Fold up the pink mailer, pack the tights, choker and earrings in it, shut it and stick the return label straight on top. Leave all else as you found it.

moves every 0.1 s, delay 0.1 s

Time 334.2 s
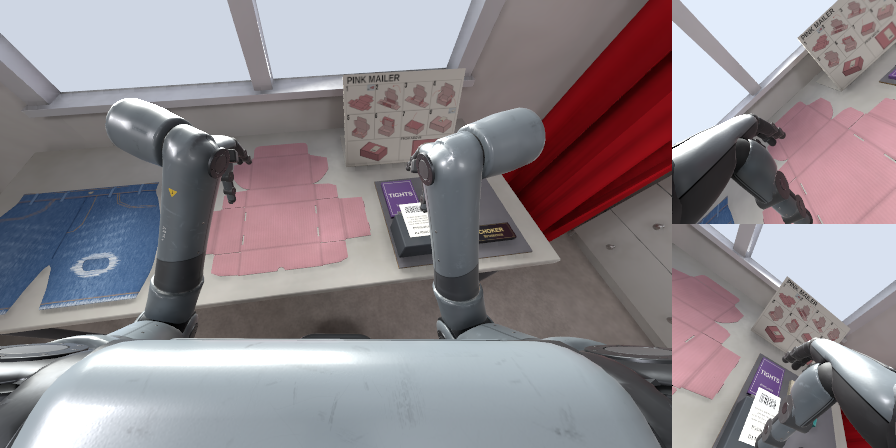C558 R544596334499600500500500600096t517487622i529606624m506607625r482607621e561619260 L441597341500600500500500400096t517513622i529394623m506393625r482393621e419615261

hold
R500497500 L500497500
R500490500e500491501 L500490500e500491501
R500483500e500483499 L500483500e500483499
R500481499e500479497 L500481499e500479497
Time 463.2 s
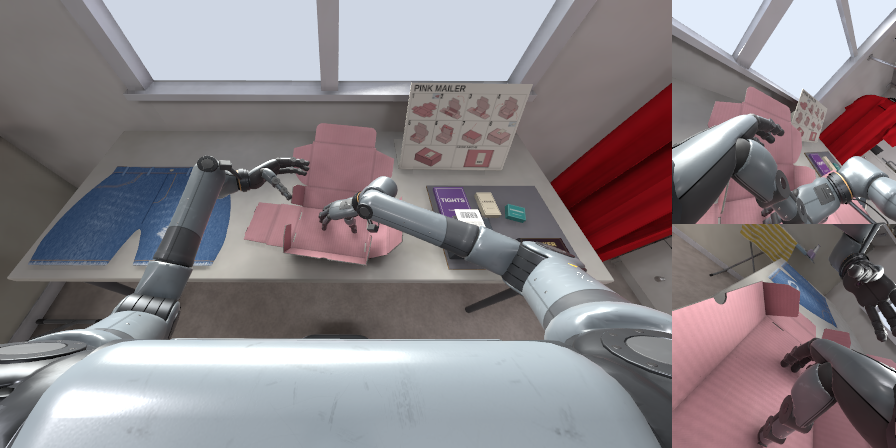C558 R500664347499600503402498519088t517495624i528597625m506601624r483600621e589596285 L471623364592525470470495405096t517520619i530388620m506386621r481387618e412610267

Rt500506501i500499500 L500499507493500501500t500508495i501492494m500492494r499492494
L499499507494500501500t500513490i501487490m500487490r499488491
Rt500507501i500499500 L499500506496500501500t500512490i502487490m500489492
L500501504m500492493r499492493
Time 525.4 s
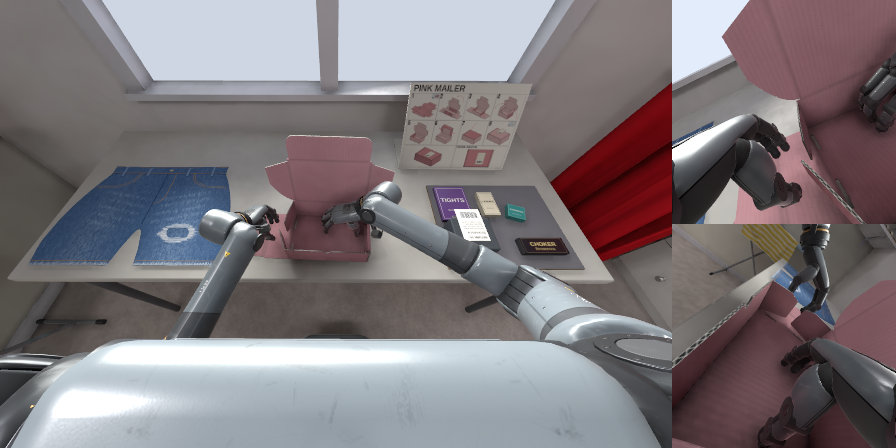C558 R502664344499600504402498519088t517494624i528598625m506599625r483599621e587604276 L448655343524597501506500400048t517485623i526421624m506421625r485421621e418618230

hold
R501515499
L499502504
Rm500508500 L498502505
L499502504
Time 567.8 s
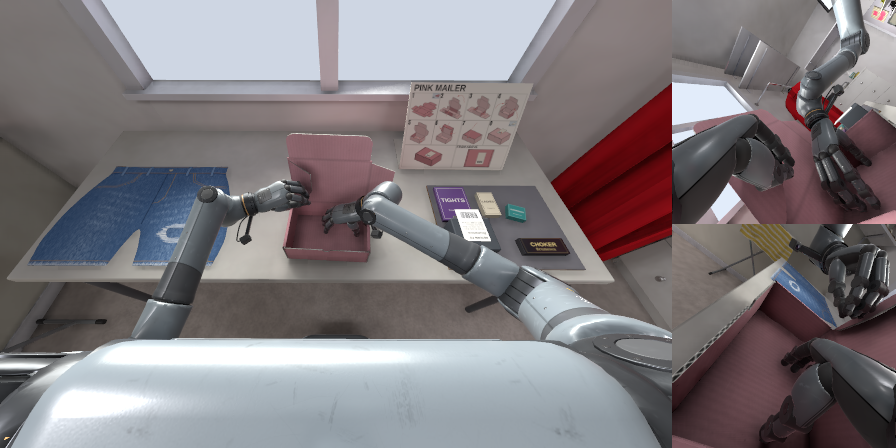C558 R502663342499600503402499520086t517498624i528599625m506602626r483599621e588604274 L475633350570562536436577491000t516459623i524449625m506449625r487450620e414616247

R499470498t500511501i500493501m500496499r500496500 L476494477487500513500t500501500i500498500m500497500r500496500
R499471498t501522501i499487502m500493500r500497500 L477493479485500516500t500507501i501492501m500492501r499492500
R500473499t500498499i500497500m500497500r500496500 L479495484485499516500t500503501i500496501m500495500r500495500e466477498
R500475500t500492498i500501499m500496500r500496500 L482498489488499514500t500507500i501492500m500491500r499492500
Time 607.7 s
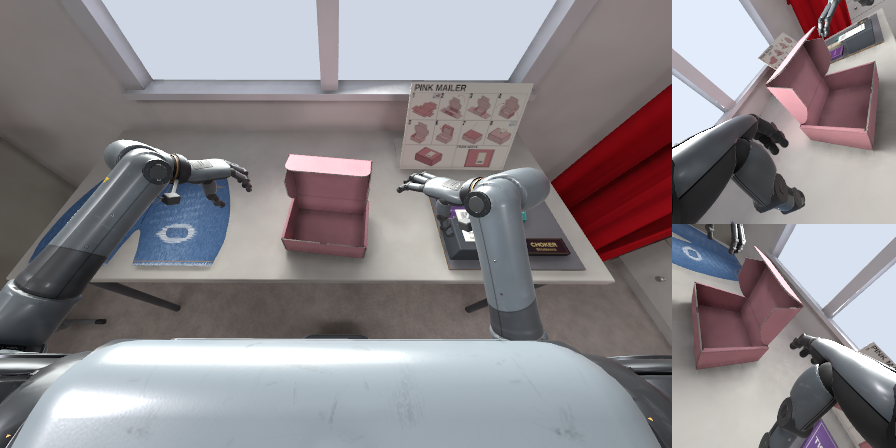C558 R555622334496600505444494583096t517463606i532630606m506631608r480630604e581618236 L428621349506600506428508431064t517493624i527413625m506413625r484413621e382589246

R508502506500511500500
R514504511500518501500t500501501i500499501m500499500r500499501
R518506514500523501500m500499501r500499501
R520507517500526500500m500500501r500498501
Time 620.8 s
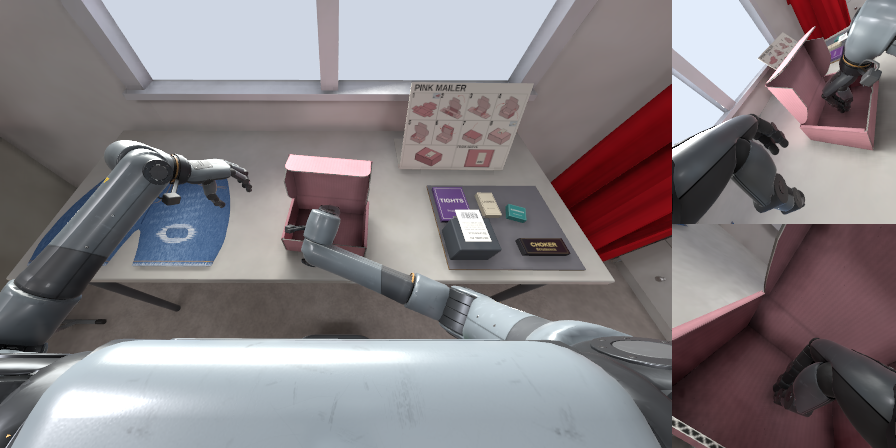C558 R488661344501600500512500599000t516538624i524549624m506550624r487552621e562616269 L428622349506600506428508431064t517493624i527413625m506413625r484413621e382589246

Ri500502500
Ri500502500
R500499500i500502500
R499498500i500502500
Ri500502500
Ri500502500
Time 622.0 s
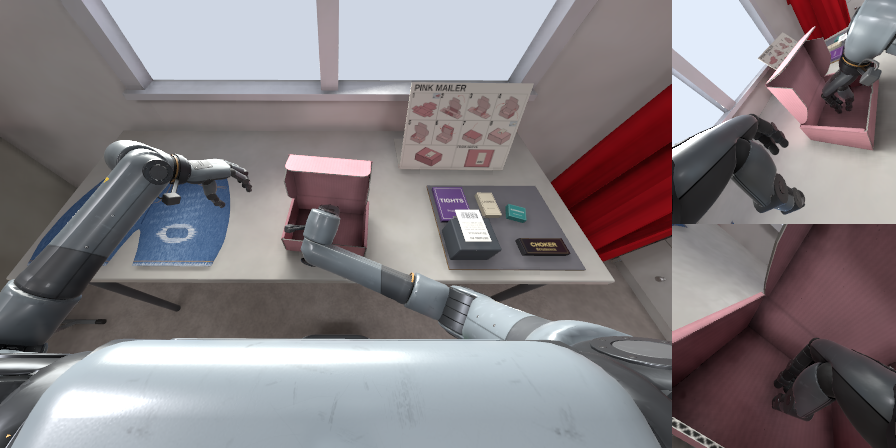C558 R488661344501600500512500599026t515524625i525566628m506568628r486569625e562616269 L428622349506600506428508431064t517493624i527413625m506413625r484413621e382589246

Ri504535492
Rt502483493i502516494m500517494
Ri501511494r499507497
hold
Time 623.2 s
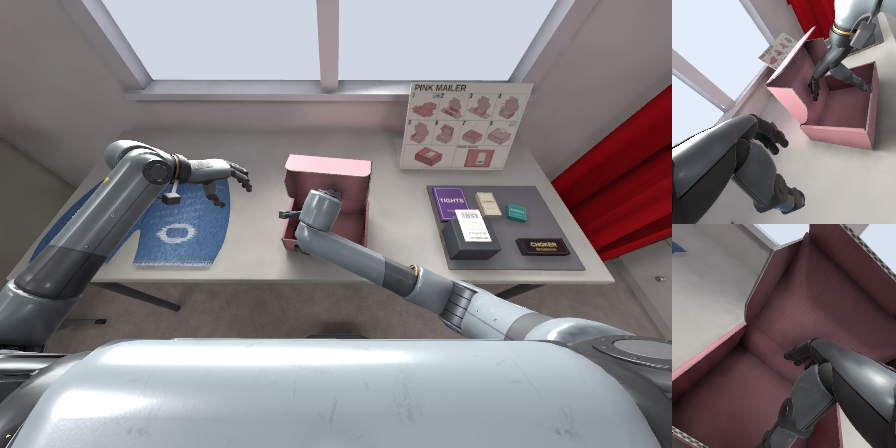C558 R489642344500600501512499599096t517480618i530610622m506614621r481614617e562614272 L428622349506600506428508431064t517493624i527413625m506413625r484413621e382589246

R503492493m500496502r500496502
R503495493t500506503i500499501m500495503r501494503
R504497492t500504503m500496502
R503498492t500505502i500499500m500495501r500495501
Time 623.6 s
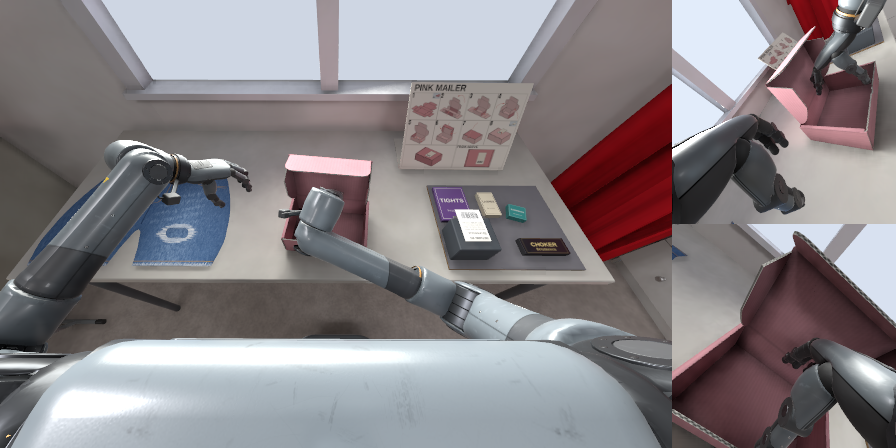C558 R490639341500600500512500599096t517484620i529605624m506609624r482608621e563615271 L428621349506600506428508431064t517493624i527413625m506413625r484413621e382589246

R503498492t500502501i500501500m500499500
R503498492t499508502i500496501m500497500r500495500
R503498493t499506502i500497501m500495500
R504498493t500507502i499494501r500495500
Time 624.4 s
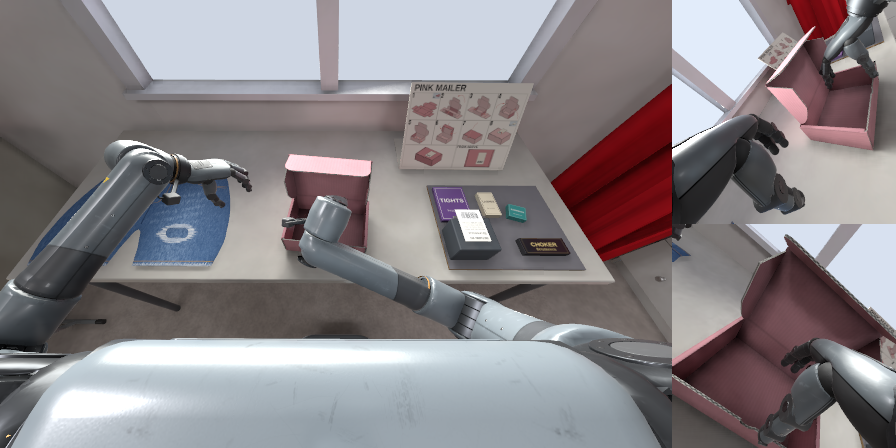C558 R493637334500600500512500599087t517495624i528598625m506600625r483597621e566616267 L428621349506600506428508431064t517493624i527413625m506413625r484413621e382589246

R507498492m500496500
R510498491t500504500i500496500m500495500r500495500
R514497490i500496500m500495500r500496500
R524496489t500503500i500496500m500495500r500496500e523498488
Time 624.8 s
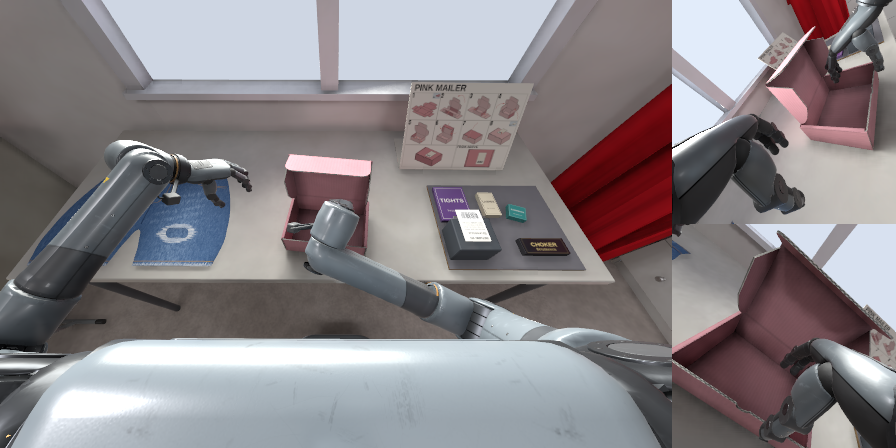C558 R497636330500600500512500599078t517499624i528594625m506594625r483592621e569617264 L428621349506600506428508431064t517493624i527413625m506413625r484413621e382589246

R542496488t500503500i500496500m500496500r500498500e538494479
R555495487e546490470
R560494487t499503500
R559494491500502500500t499500500i500501500m500501500r500502500
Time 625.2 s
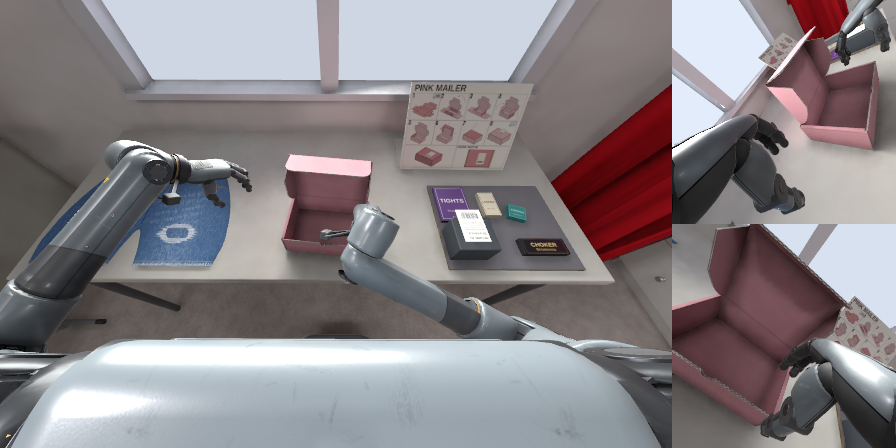C558 R516634325500600500512500599071t517503624i527589625m506590625r484590621e584614254 L428622349506600506428508431064t517493624i527413625m506413625r484413621e382589246

R558495498501506499500i500502500
R553497506500511499500t500496500i500504500m500504500r500504500e524485478
R542499514500514499500m500504500e510493493
R535501519500517499500t500495500i500505500m500506500r500505500e500500502
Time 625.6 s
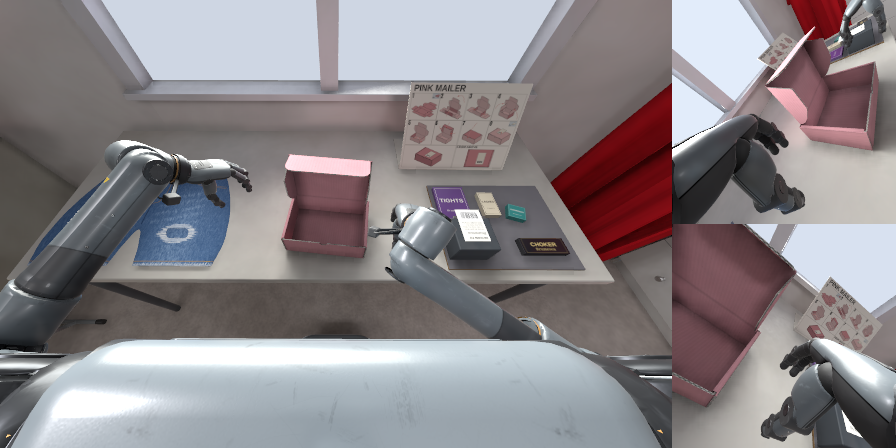C558 R541633325500600501523499597075t516501624i528592625m506592625r483593621e599607241 L428622349506600506428508431064t517493624i527413625m506413625r484413621e382589246

R530501521500517499500m500504500
R526500521501517499500t500495500i501505500m500505500r500505500
R525501521501517500500
R526501521500517500500t501495499i500505500m500505500r500505500
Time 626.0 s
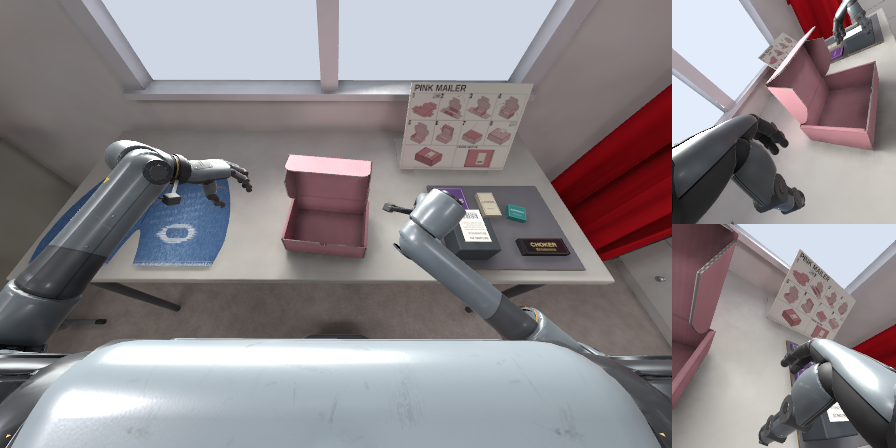C558 R554633334501600501548499588087t516495624i528598625m506598625r483598621e598608243 L428622349506600506428508431064t517493624i527413625m506413625r484413621e382589246

R526501522500517499500
R526501522501517499500t500495499i500504499m500505500r500505500
R526501521501517500500m500504500
R526501520501517500500t500497499i500503499m500504500r500504500e495500519
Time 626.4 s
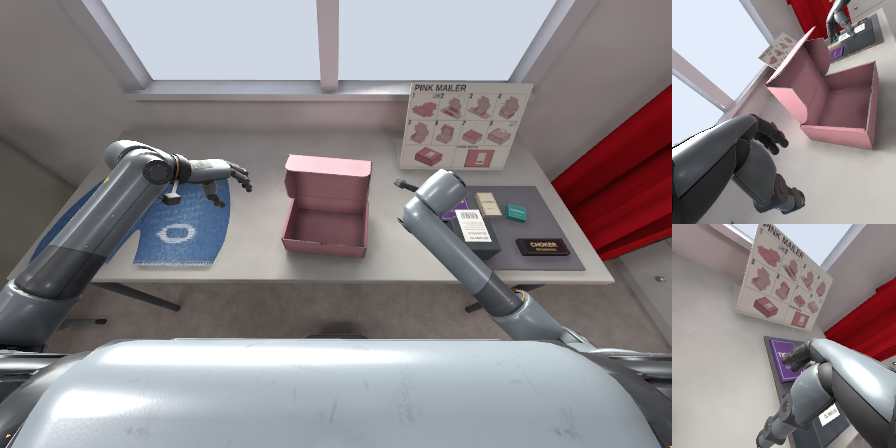C558 R565634344501600501569499573096t517490623i529602625m506604625r482604621e594610249 L428622349506600506428508431064t517493624i527413625m506413625r484413621e382589246

R526500521501517499500t500497499i501505498m500504499r500504499
R527500522500517499500t500497499i501505498m500504499
R527500522500516500500t500496498i501506497m500505498r500504498
R526501521501516500500t500498499i500504498m500502499r500502499
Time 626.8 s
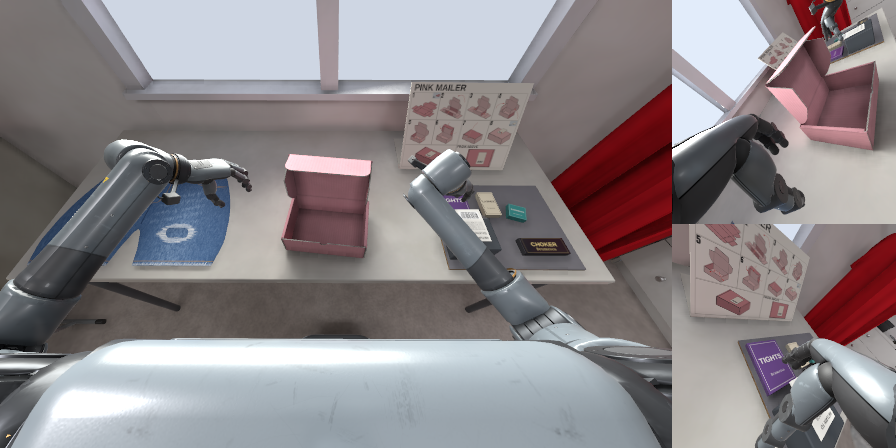C558 R577634353501600500585499552096t517486621i529604624m506609624r482608620e591610258 L428621349506600506428508431064t517493624i527413625m506413625r484413621e382589246

R526501521501517499500t500494497i501511495m500505497r499505497
R526501521501517499500t500498499i501505497m500500499r500501500
R526501521501517499500t500495497i501511495m500505497r499505497
R526502521500517500500t500492496i501507495m500507495r499507495
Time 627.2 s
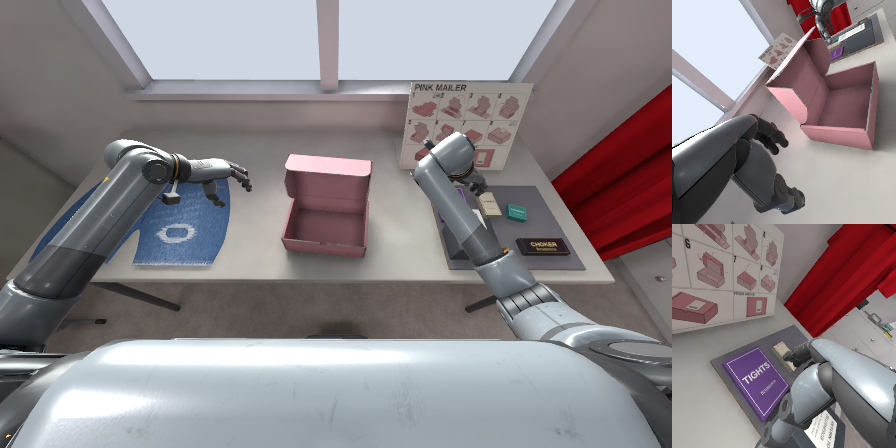C558 R588635363502600501596498529096t516481619i529609622m506612622r482612619e587608268 L428621349506600506428508431064t517493624i527413625m506413625r484413621e382589246

R526505521500517500500i501507495
R524512519501515499500t500493497i501508494m500506496r499506496
R520523515501512499500i501505496e494490518
R514531511501509500500t500498499
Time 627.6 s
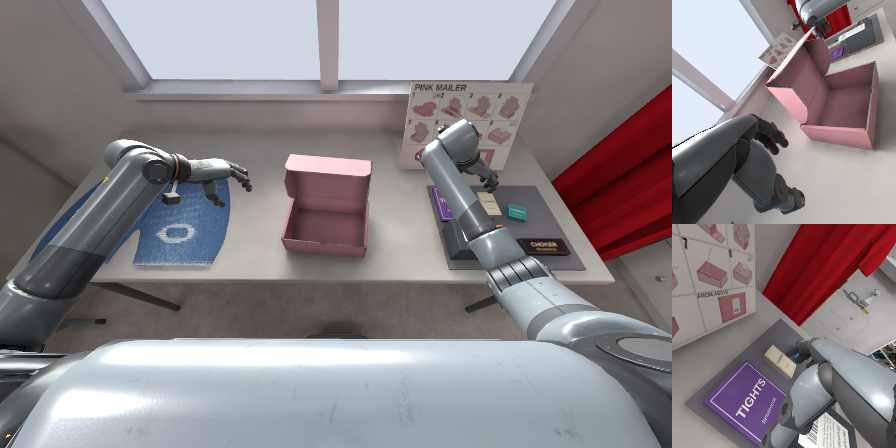C558 R599639372502600500600498505096t516473615i531619616m506620616r481620613e583603279 L428621349506600506428508431064t517493624i527413625m506413625r484413621e382589246

R508535505501505500500
R502534501
R500528500
R499520500
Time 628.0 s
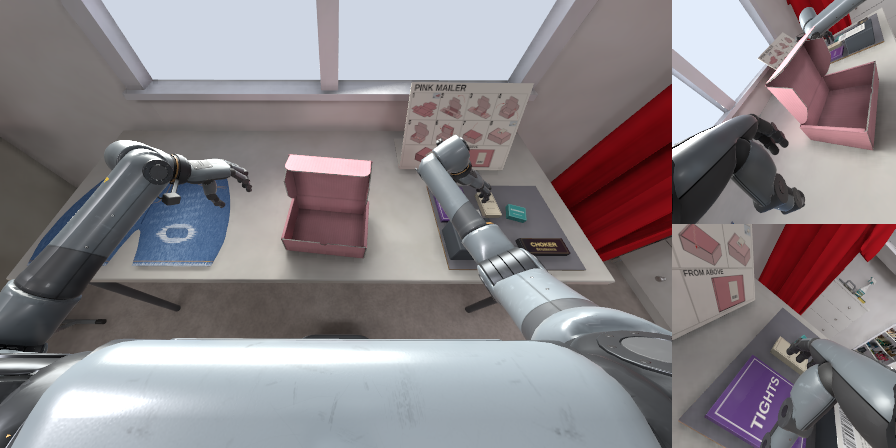C558 R602654374502600500600498499096t516473615i531620614m506621616r481621612e580602283 L428622349506600506428508431064t517493624i527413625m506413625r484413621e382589246

hold
R500502499
hold
hold
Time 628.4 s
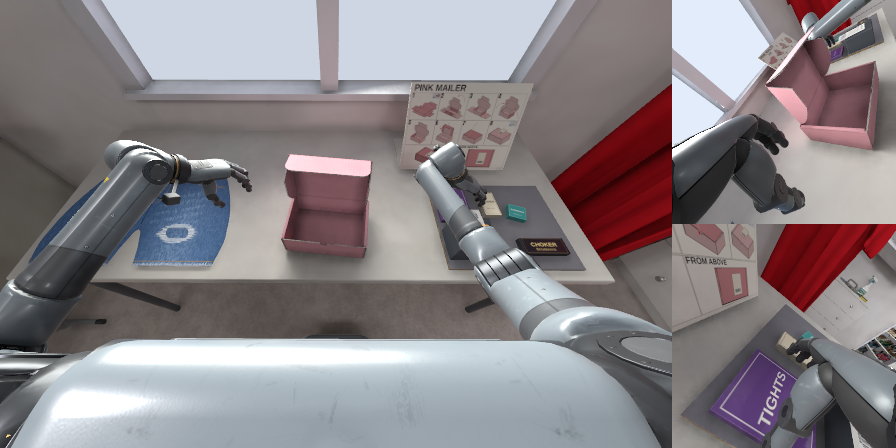C558 R602657374502600500600498499096t516473615i531620614m506621616r481621612e579603283 L428622349506600506428508431064t517493624i527413625m506413625r484413621e382589246

R500505500
R500510500
R500512500500500501500
R500511500
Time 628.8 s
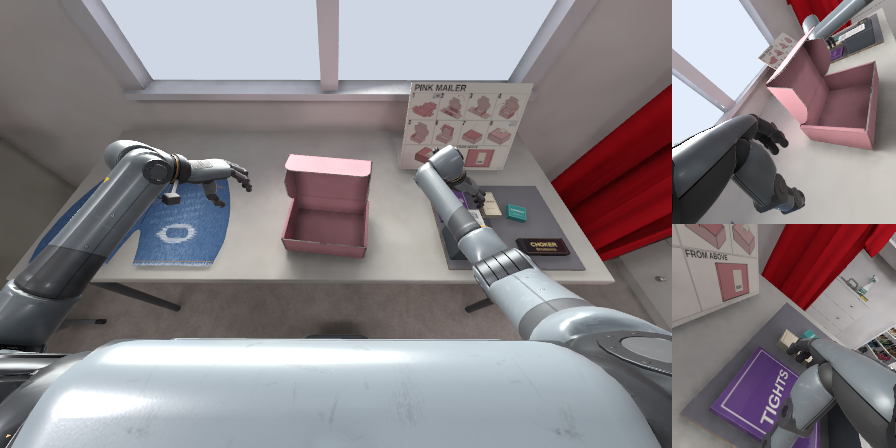C558 R602660374502600500600498499096t516473615i531620614m506621616r481621612e578603283 L428621349506600506428508431064t517493624i527413625m506413625r484413621e382589246

R500507500
hold
hold
Rt500502501i500498502m500497502r500497502
Rt500505501i500496503m500495503r501495504
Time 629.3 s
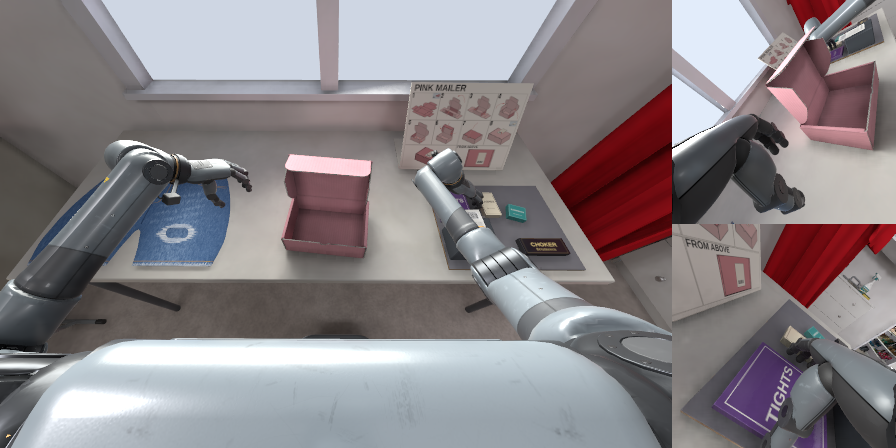C558 R602663374502600500600498499096t516473615i531620614m506621616r481621612e577603283 L428621349506600506428508431064t517493624i527413625m506413625r484413621e382589246

Ri499495503m500495503
Rt500501500i500498501m500499500
Rt500504502i500496502m500498501
Rt500502501i500501500m500501500
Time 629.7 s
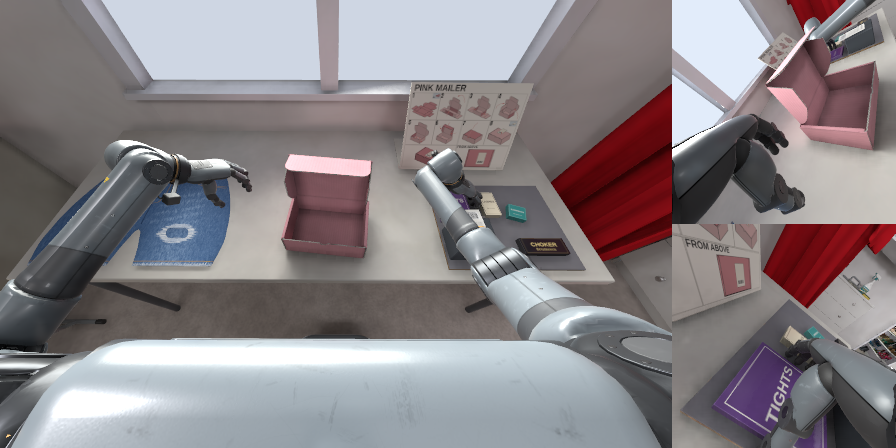C558 R602663374502600500600498499096t517478617i530616617m506617618r481616616e577603283 L428621349506600506428508431064t517493624i527413625m506413625r484413621e382589246

Rt500506503i500498501m500499501r500496502
Rt500502501i500497502m500497502r501494503
Rt500507504i499491506m500491506r501489504
Rt500502501i499490505m500489505r501495503
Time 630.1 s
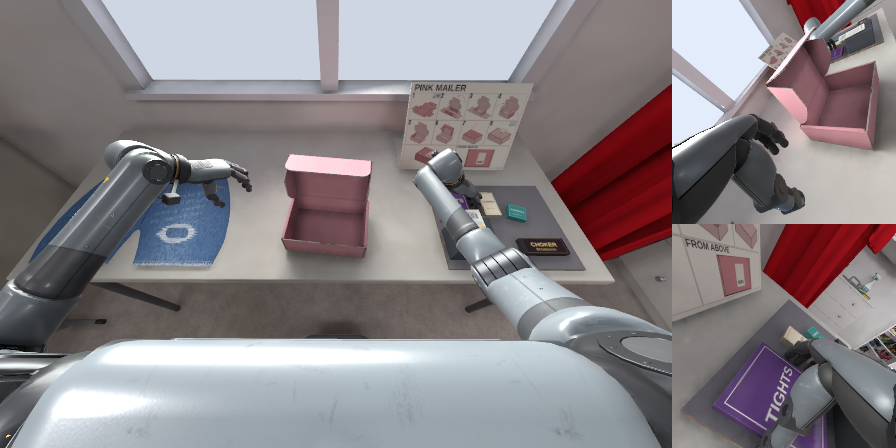C558 R602663374502600500600498499096t517482619i530613619m506614620r482611619e577603283 L428621349506600506428508431064t517493624i527413625m506413625r484413621e382589246

R500500500t500501500i500496502m500500499
Rt500506501i500501499m500503498r500501500
Rt500512503i500499499m500502498r500498501
Rt500514504i500496501
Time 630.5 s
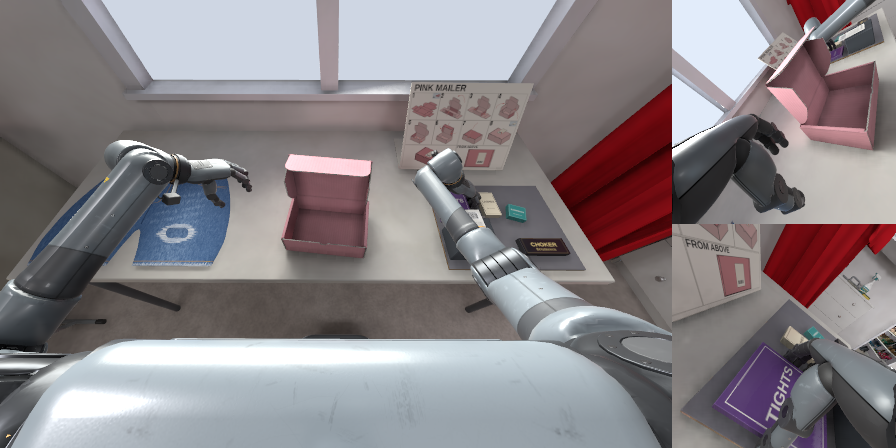C558 R602663374502600500600498499096t517484620i529609622m506611622r482609620e577603283 L428621349506600506428508431064t517493624i527413625m506413625r484413621e382589246

Rt500510503i500494502r500496501
Rt500510503i500492503m500498501r500494502
hold
Rm500498501r500496501
Rt500512503m500498501r500496501
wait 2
R500490503i500492503
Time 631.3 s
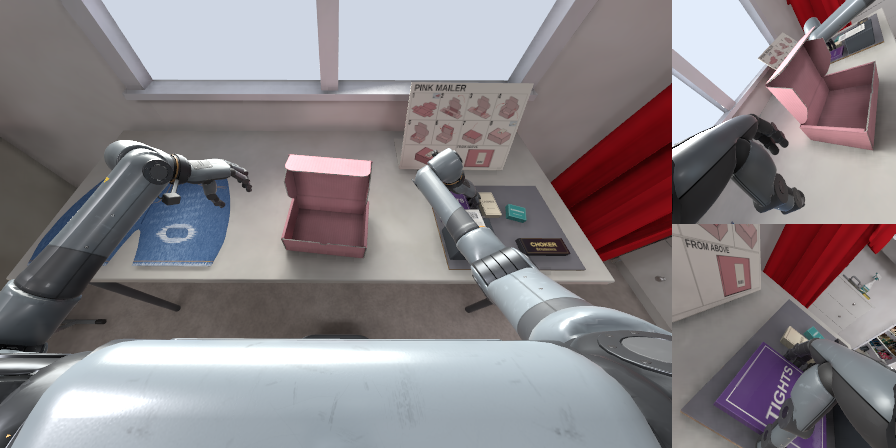C558 R602662374501600500600499499096t517486621i529608622m506609622r482608621e577603284 L428621349506600506428508431064t517493624i527413625m506413625r484413621e382589246

R501478506
R501464508
R500454507
R498447505500498500500e511490505
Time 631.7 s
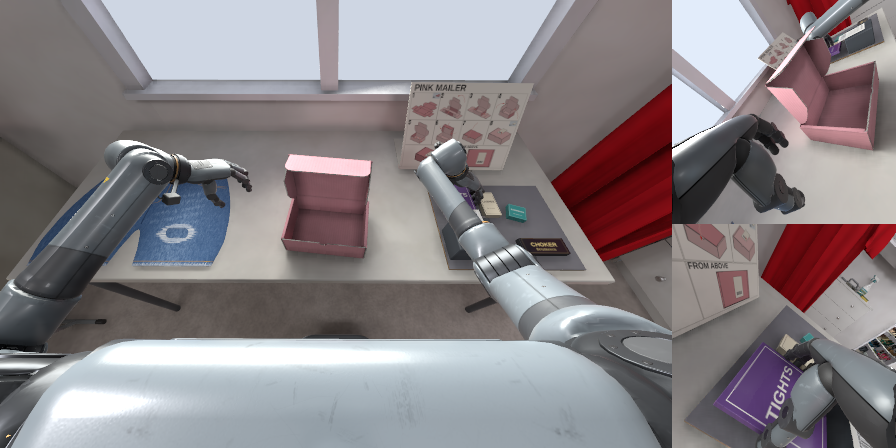C558 R602654376502600500600498499096t517487621i529608622m506609623r482608621e578601285 L428622349506600506428508431064t517493624i527413625m506413625r484413621e382589246

R495448501500496500500
R490464494500493500500
R485481488499490500500
R483492485499489500500
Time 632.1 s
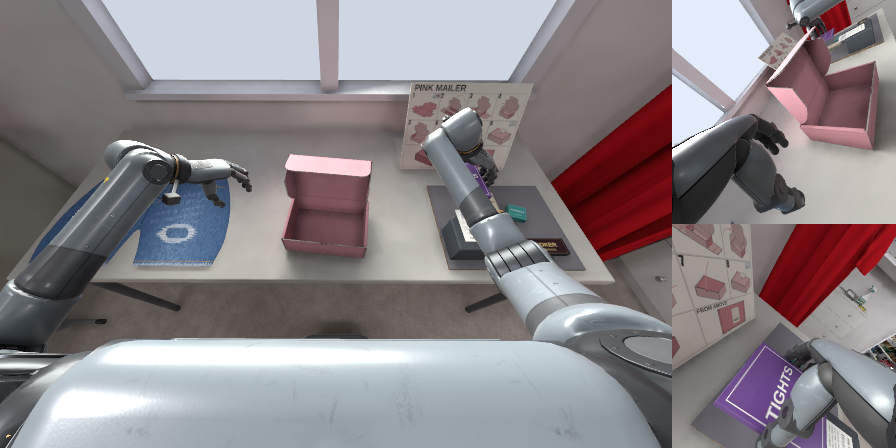C558 R600633376502600501600498505096t517487621i529609622m506609623r482608621e583599285 L428622349506600506428508431064t517493624i527413625m506413625r484413621e382589246

R482497485500489500500
R482500485500489500500
R482501485500489500500
R483501485499489500500
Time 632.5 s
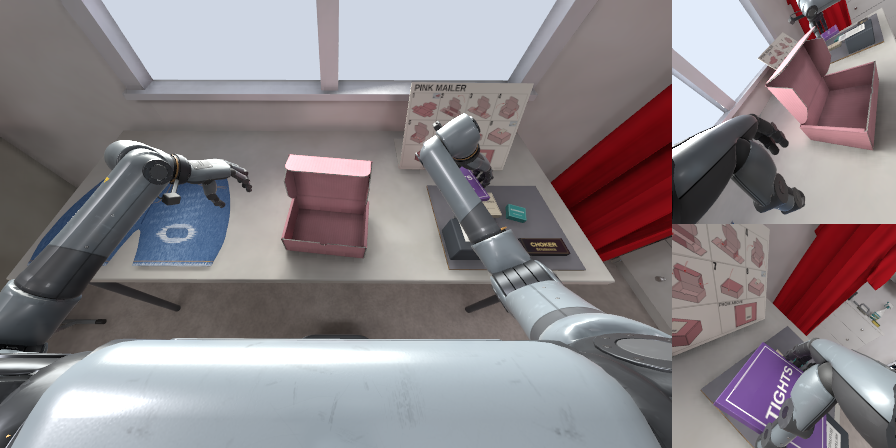C558 R592631370502600501598498522096t517487621i529609622m506609623r482608621e585604276 L428622349506600506428508431064t517493624i527413625m506413625r484413621e382589246

R483500485499489500500
R482500485500489500500
R482500485500489500500e507504483
R482500485500489500500t499510502r500495501e508503484
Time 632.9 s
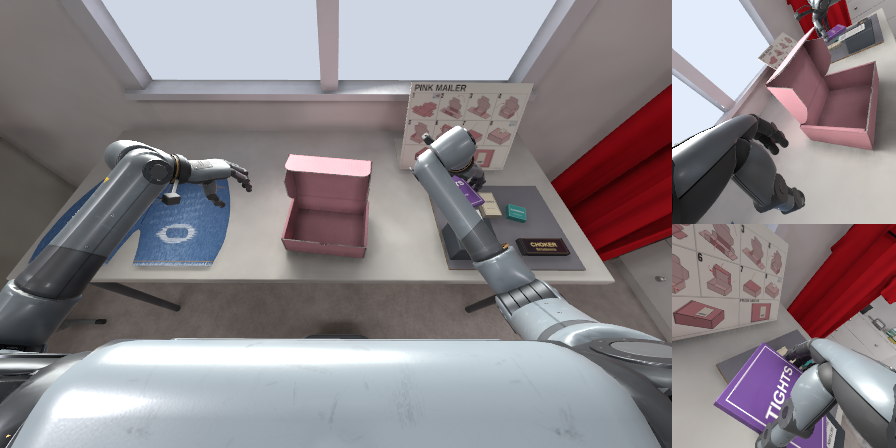C558 R584632363502600501592498538096t517487621i529609622m506609623r482608621e587607269 L428622349506600506428508431064t517493624i527413625m506413625r484413621e382589246

R483500485500489500500
R483501484499489500500
R482500485499489500500
R482500485500489501500
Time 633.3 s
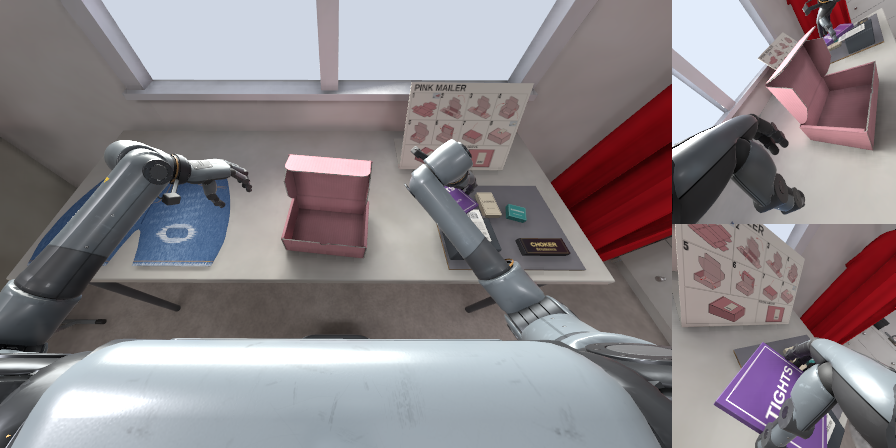C558 R577632356502600501585498553096t517487621i529609622m506609623r482608620e590609262 L428622349506600506428508431064t517493624i527413625m506413625r484413621e382589246

R483500485500489501500
R483500484500489500500
R482500485500489500500
R482501485499489500500
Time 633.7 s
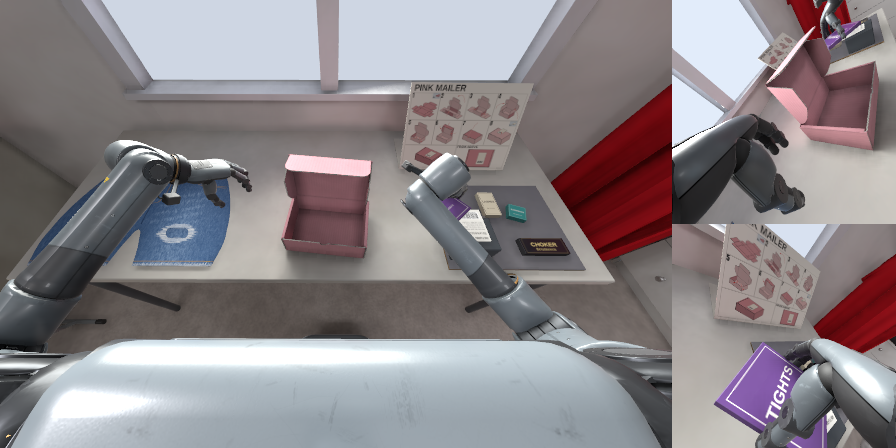C558 R569632349501600502574498567096t517487621i529609622m506609623r482608620e592610255 L428621349506600506428508431064t517493624i527413625m506413625r484413621e382589246

R482501485499489500500
R482500485500489500500e508497488
R483500484500489500500
R483500484500489500500
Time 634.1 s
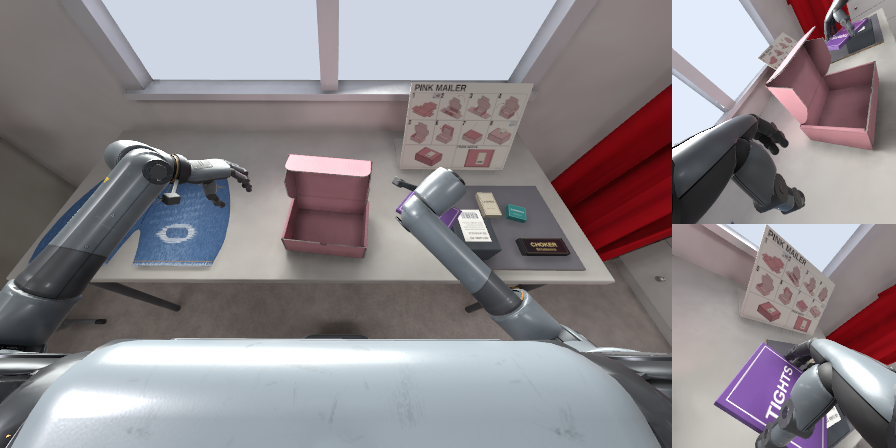C558 R561632343501600502562498578096t517487621i529609622m506609623r482608620e594610249 L428622349506600506428508431064t517493624i527413625m506413625r484413621e382589246

R482500484500489500500t498509502i500491503
R482500485500489500500
R483501485499489500500
R483500485499489500500
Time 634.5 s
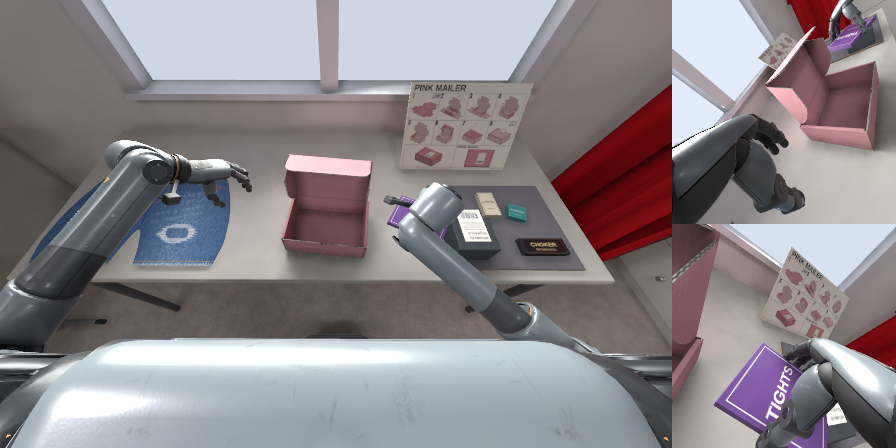C558 R553632336501600502548497588096t516487621i529608622m506609623r482608620e597609244 L428622349506600506428508431064t517493624i527413625m506413625r484413621e382589246

R482500485500489501500
R482500485500489501500
R481501485500489500500
R478501486500489500500
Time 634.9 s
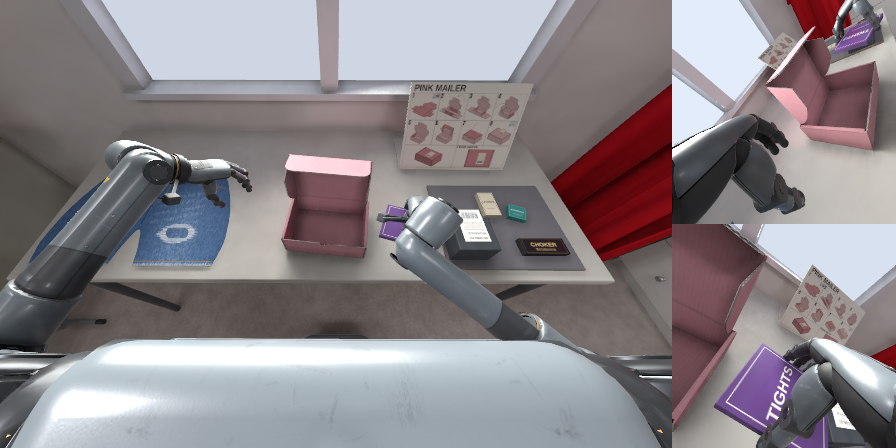C558 R545632329500600502532498595096t515486621i529608622m506609623r482608620e598608241 L428622349506600506428508431064t517493624i527413625m506413625r484413621e382589246

R474501487499489500500t501510502i500492502m500499500e501500503
R464502490499490500500e493505513
R454503495500491500500
R446504503
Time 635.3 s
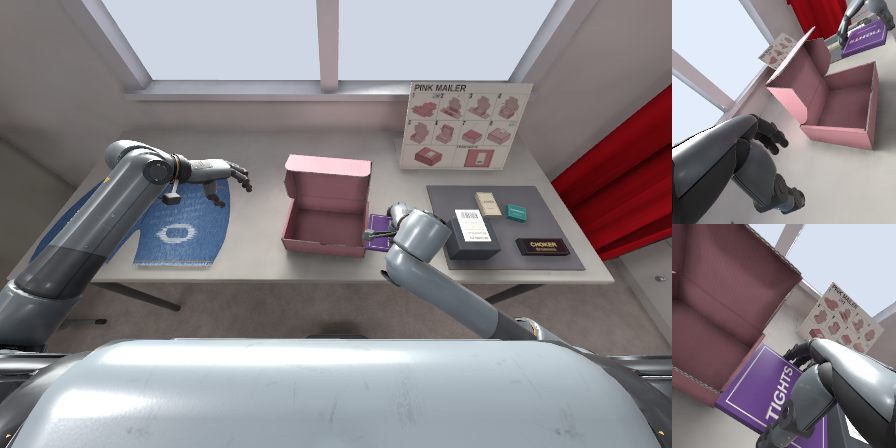C558 R533633324500600502516498599096t517487621i529608622m506609622r482608620e597608242 L428622349506600506428508431064t517493624i527413625m506413625r484413621e382589246

R442505509500498501500
R442505512
R444505514t499508501i500490503r500494502e455509534
R451506521e459503533
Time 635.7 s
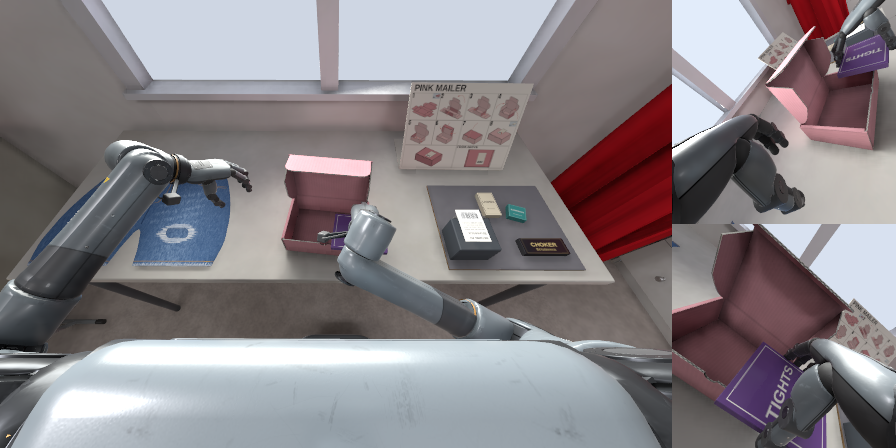C558 R509635326500600502511498599096t517488622i529609622m506610622r482608620e580616255 L428622349506600506428508431064t517493624i527413625m506413625r484413621e382589246

R462508529e465498529
R474510535e475495525
R484513536500500501500e482494521
R493522525t498507501i500489503r501493502e491496510
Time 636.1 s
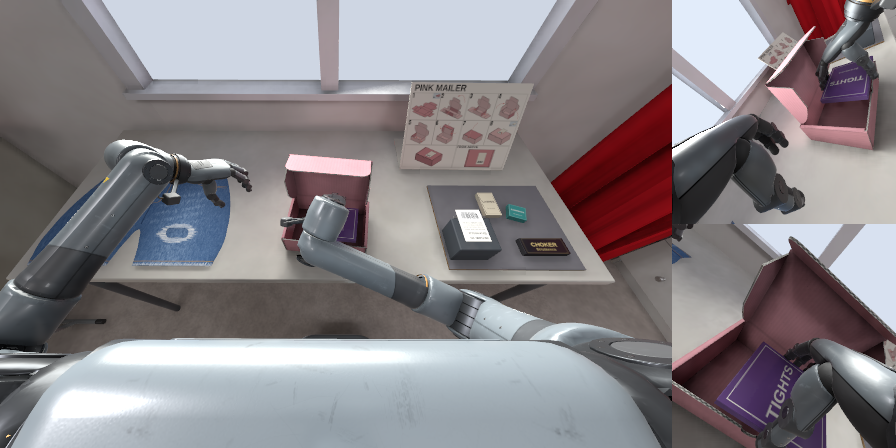C558 R491638338501600502511498599096t517488622i529609622m506610622r482609620e565615269 L428621349506600506428508431064t517493624i527413625m506413625r484413621e382589246

R499530512e499500499
R501535503e503503494
R502535500e503503493
R502531500e502502494
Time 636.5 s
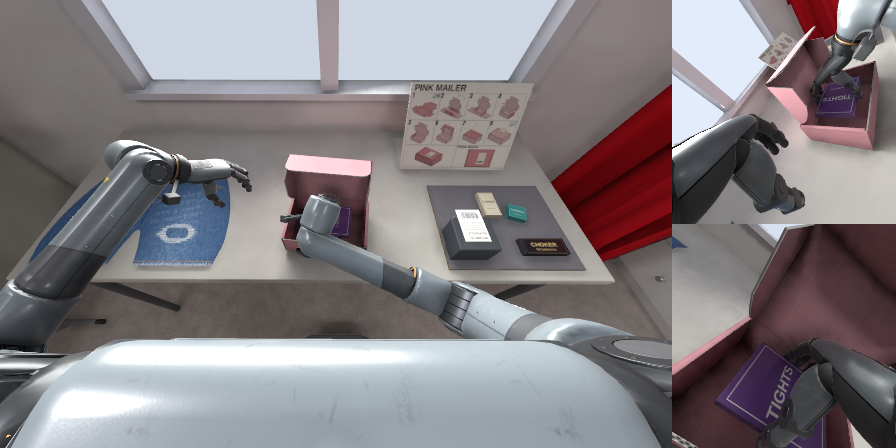C558 R488650345500600502511498599096t517488621i529608622m506610622r482608621e562615271 L428621349506600506428508431064t517493624i527413625m506413625r484413621e382589246

R501524500e501501496
R501513500
hold
hold
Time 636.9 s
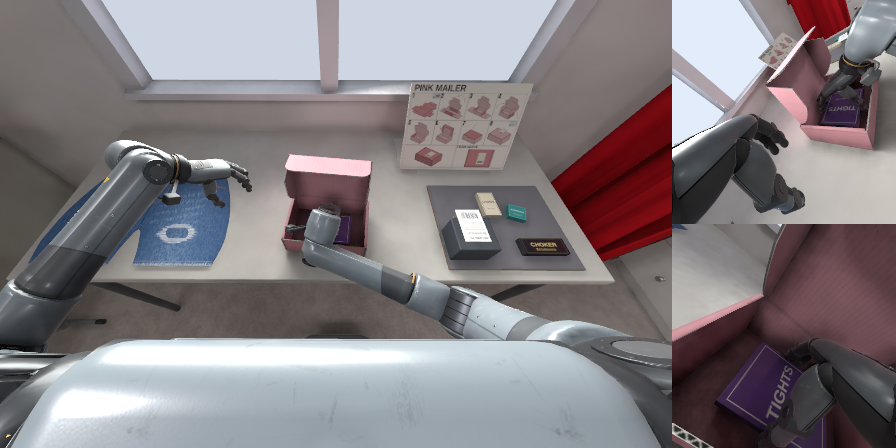C558 R488661345500600502511498599096t517488621i529608622m506610622r482608621e562616269 L428622349506600506428508431064t517493624i527413625m506413625r484413621e382589246

R500500499
R500502500
R500504500
R500505500
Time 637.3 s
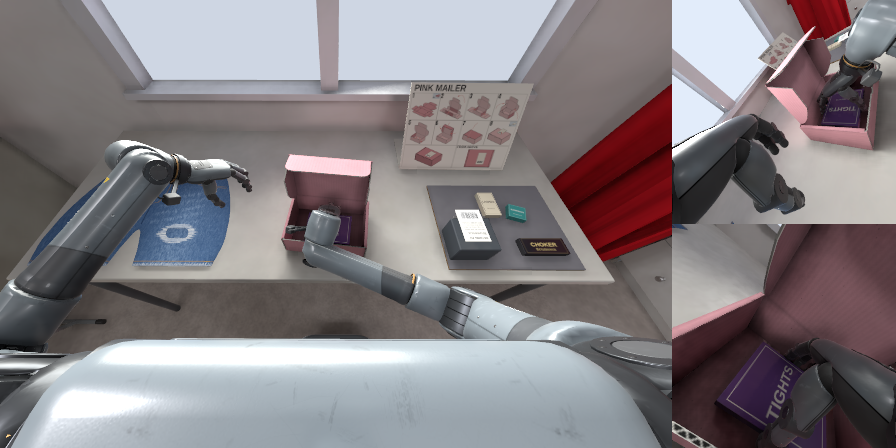C558 R488662345500600502511498599096t517488621i529608622m506609622r482608621e562616269 L428622349506600506428508431064t517493624i527413625m506413625r484413621e382589246

R500506499
R500505500
R500499500
hold
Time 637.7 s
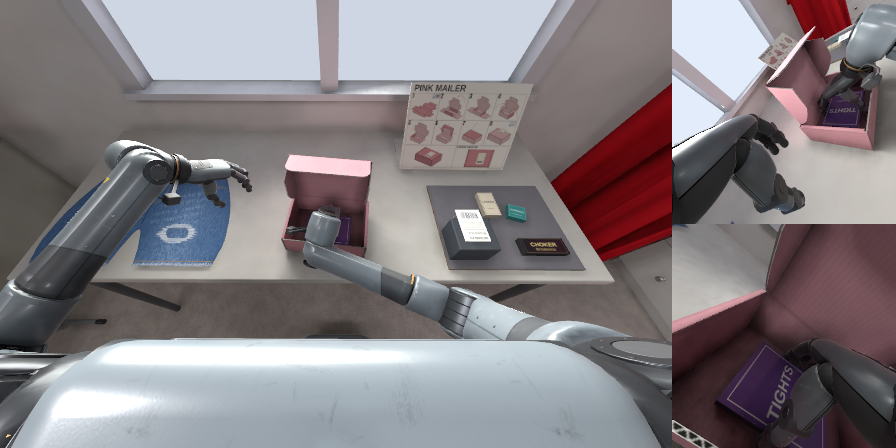C558 R488663345500600502511498599096t517488621i529608622m506609622r482608621e562616269 L428622349506600506428508431064t517493624i527413625m506413625r484413621e382589246

R500500500
hold
hold
hold
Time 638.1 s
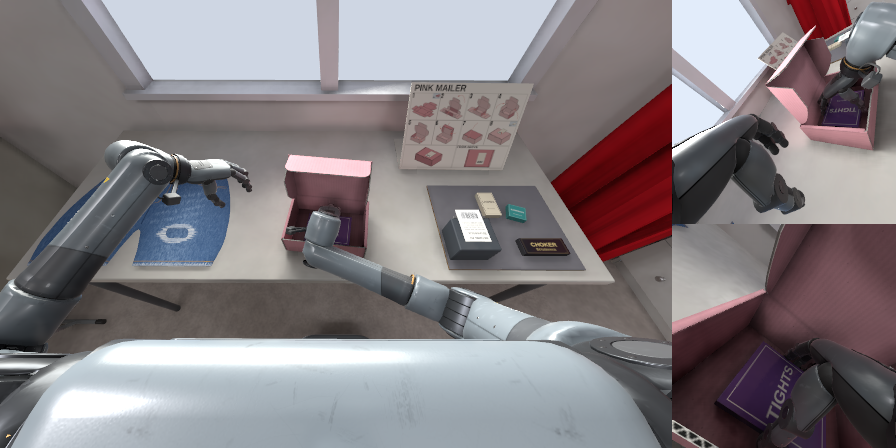C558 R488663345500600502511498599096t517488621i529608622m506609622r482608621e562616269 L428622349506600506428508431064t517493624i527413625m506413625r484413621e382589246

Rt499506501i500492502r500494502
R500499500t500502500i500497501m500499500r500498501
Rt500499500i500501500m500501500r500501500
Rt500499500i500501499m500502499r500501499
Rt500499501i500502499m500503499r500502498
Rt500499500i500502498m500503498r500502498
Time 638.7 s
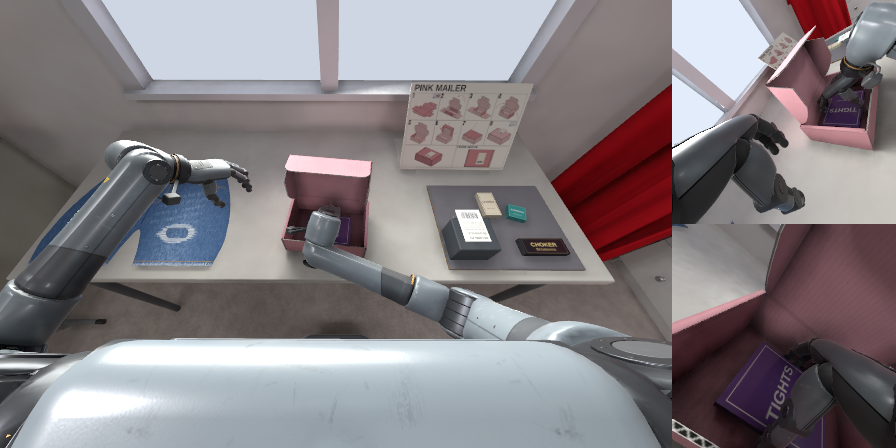C558 R488663345500600502511498599096t516485621i530610621m506611622r482610620e562616269 L428622349506600506428508431064t517493624i527413625m506413625r484413621e382589246

Rt500496499i501506496m500506496r500505497
Rt500489494i501508495m500508495r499507496
Rt500492495m500506497r500504497
Rt500497497i500502499r500501499
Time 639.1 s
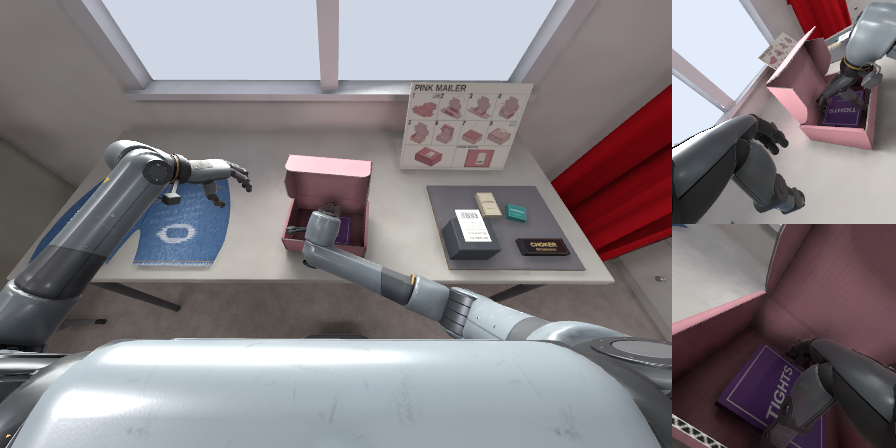C558 R488663345500600502511498599096t516477618i530617616m506617618r481616616e562616269 L428622349506600506428508431064t517493624i527413625m506413625r484413621e382589246

Rt501502500i500498502m500502499
Ri500497503m500502499r500499501
Ri500496502
hold
